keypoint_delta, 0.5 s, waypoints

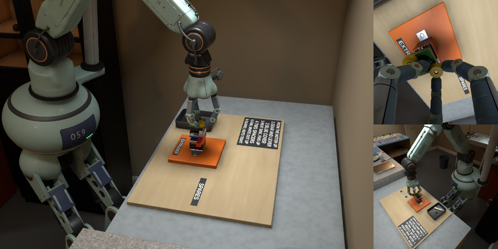R 24 581 1042, 0 100 0, 34 0 -94, 23, tips 0 -21 146, 17 9 146, -16 10 146. Base. Camera 717, -1 49 87, 100 3 0

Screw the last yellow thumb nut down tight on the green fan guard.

R501500500466499464532499536t500500500i500500500m499500500 B500500500
